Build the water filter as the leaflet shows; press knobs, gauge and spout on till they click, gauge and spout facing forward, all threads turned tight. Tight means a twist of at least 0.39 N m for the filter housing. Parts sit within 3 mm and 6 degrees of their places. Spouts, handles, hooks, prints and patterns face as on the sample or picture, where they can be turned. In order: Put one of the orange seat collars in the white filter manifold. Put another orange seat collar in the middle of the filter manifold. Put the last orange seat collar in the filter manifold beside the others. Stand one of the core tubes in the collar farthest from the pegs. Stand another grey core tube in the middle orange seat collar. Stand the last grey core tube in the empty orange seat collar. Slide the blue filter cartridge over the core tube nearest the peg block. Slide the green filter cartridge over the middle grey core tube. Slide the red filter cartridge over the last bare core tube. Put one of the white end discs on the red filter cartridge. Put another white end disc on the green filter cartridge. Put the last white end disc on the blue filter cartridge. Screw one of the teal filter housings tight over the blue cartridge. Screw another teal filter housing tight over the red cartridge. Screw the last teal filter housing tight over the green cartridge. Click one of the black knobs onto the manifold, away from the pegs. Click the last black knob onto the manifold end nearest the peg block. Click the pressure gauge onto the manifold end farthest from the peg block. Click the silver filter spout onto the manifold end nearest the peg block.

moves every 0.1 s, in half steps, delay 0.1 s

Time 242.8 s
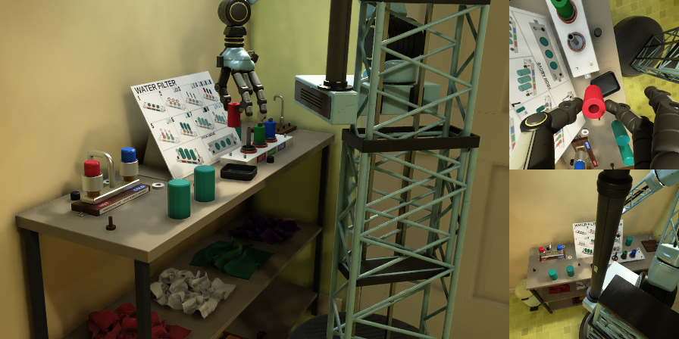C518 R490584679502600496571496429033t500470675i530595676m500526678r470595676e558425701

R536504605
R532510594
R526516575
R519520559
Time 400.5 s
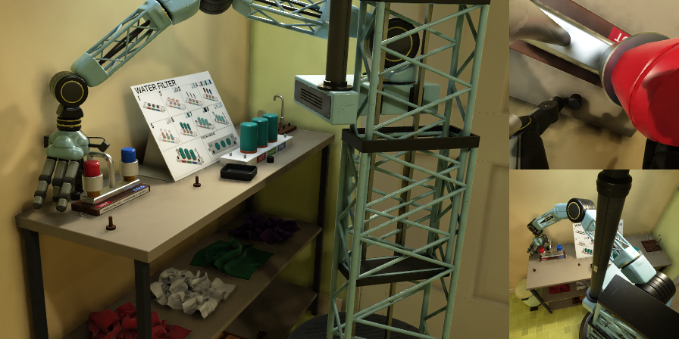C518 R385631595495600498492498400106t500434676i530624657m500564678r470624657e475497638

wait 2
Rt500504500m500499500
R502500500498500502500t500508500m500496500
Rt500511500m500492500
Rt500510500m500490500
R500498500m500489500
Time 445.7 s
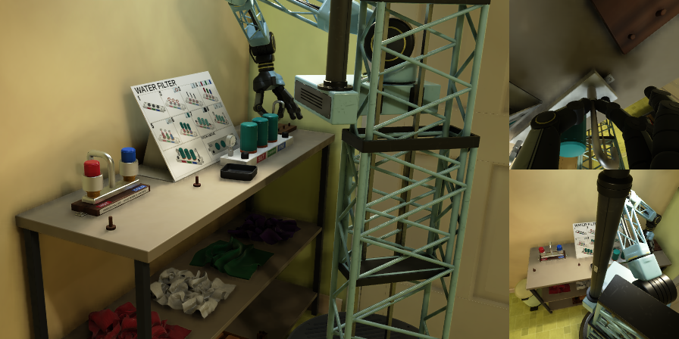C518 R522614766517597480593491535003t500484675i530595676m500510677r470596676e487484685

R500502500
hold
hold
R502506500
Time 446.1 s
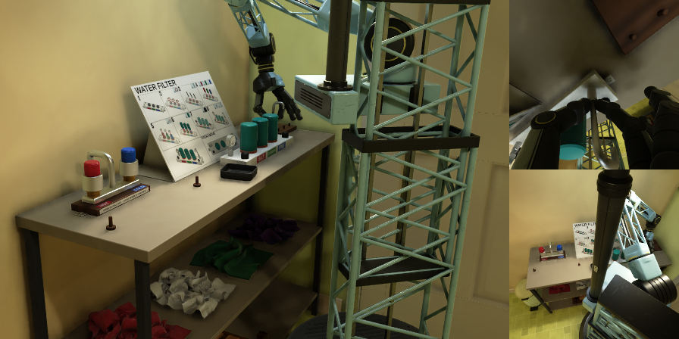C518 R522614767517597480593491535003t500484675i530595676m500510678r470596676e487484685

R502512500
R500514500
R500514500
R500520498
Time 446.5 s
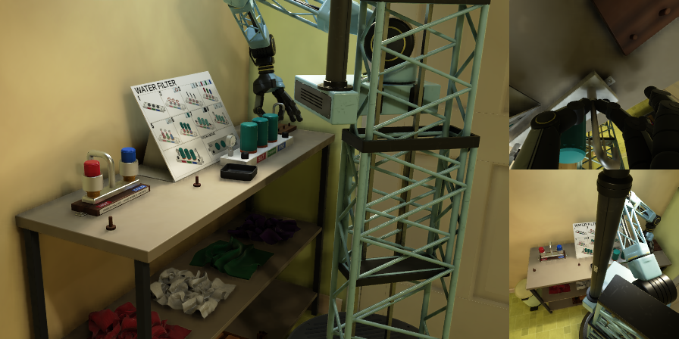C518 R522616767517597481593491535002t500484675i530595676m500510677r470596676e487485686

R502522498
R502526498e492522501
R502528498e492522501
Re496516504
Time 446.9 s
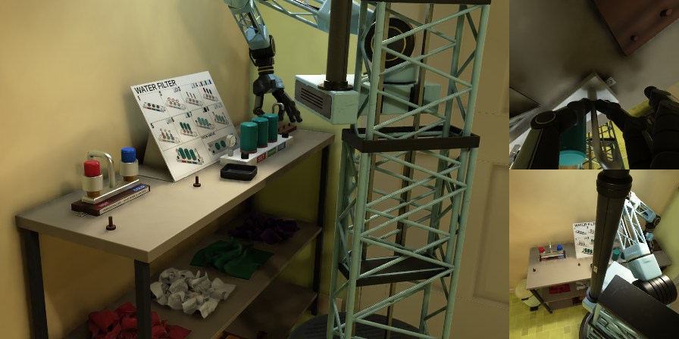C518 R522616767517597481593491535002t500485674i530595676m500510677r470596676e487486686

hold
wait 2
R502516496t500512495m500478490r500499500
R502508496t500499500m500499500r500499500
R502504496m500499500r500501500
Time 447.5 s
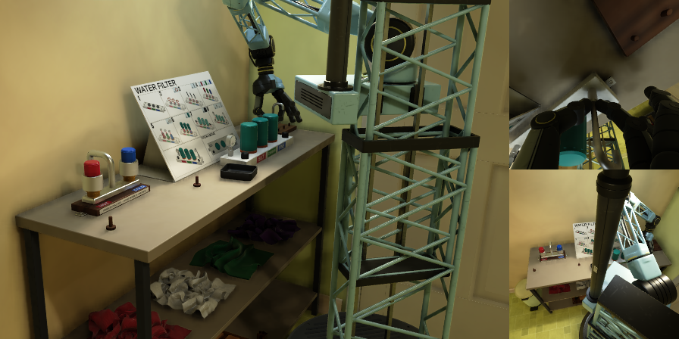C518 R522616767517597481593491535002t500485674i530595676m500511677r470595676e487486686

R502500498m500500499r500501500
Rt500499500m500500499
hold
R502500498t500496500i500502499m500504500r500502499
Rt500489501i500514492m500512501r500515492
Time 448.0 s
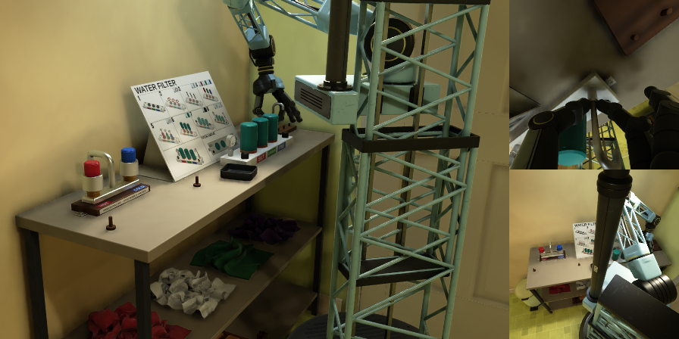C518 R522616767517597480593491535008t500482674i530595676m500513677r470596676e487486686

Rt500483501i500520489m500516500r500520487
Rt500483501i500518489m500515500r500520487
Rt500486501i500513491m500512500r500513491
Rt500490501i500511492m500510501r500509493
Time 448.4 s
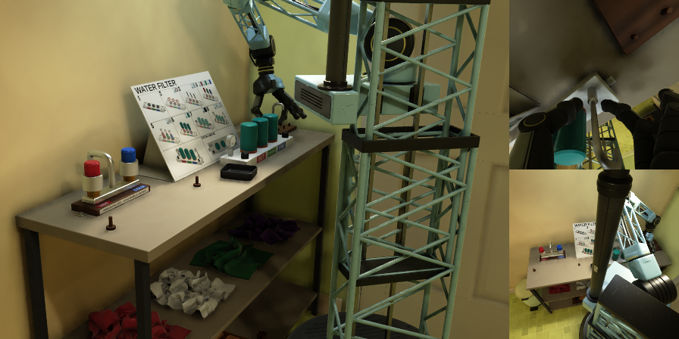C518 R522616766517597480593491535040t500466675i530614665m500529677r470618663e487486686

Rr500505495
Rt500498500i500505496
R500492500t500501500m500498500r500502498
R500478500t500506499i500499500m500491498r500502498
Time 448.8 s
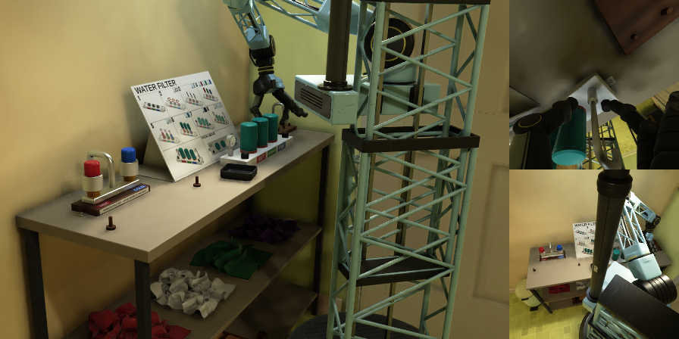C518 R522616766517597480593491535054t500459676i530624658m500537678r470620661e487486686

R502460500t500503500i500501499m500499500r500505496
R502444500t500502500i500503497m500501500
R500434500i500503497
R500424500i500505496e511462477
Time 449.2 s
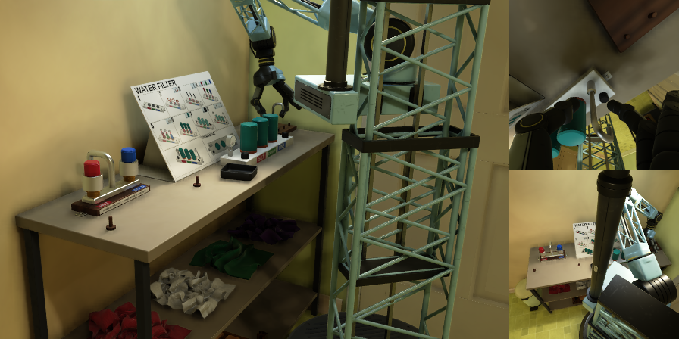C518 R522606767516597481593491535048t500463676i530621660m500534678r470622659e488480684

R502420500e511462475
R500416498i500504496
R500414500i500501499r500502498
R502416500
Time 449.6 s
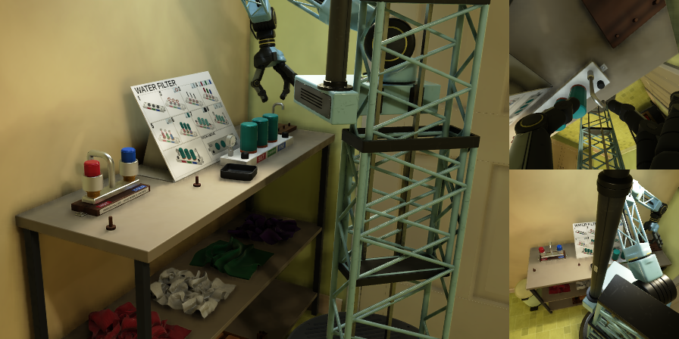C518 R522589766516597481593491535049t500463676i530625657m500535678r470623659e491471678

R500422500e516466482
R500428500r500503497
R500438500
R500450500
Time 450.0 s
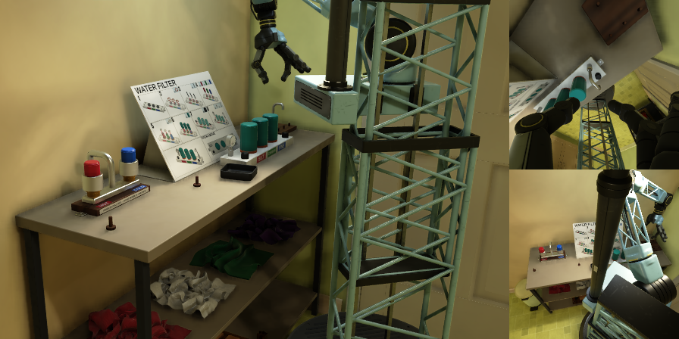C518 R522573766516597481593491535049t500463676i530625657m500535678r470623659e495462674

R502466502
hold
R500498500
hold
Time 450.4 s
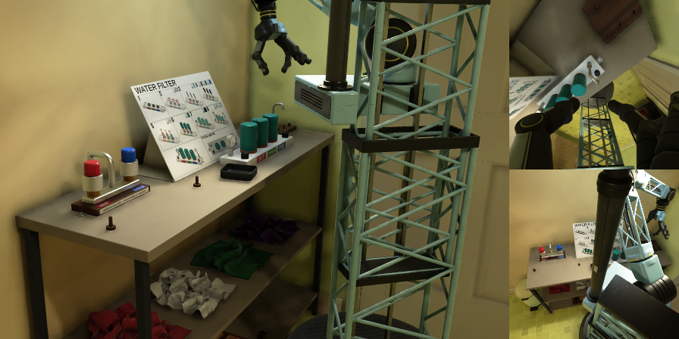C518 R522566767516597481593491535049t500463676i530625657m500535678r470623659e497458672

hold
hold
hold
hold
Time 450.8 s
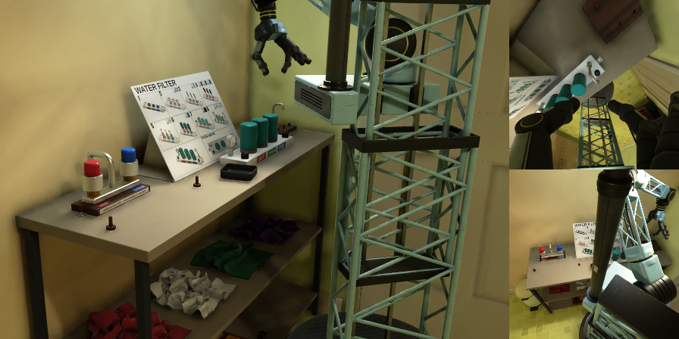C518 R522567767517597481593491535049t500463676i530625657m500535678r470623659e497459672

hold
hold
hold
hold
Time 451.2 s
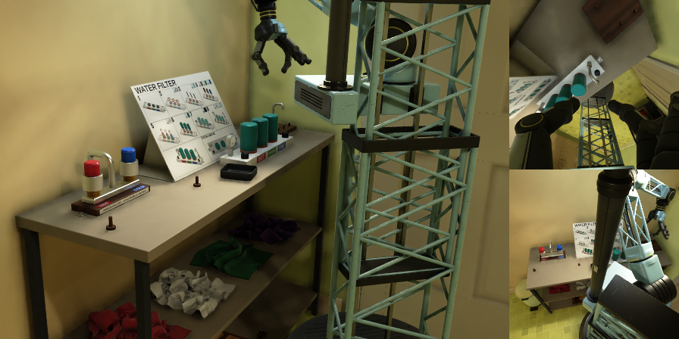C518 R522567767517597481593491535049t500463676i530625657m500535678r470623659e497459672

done
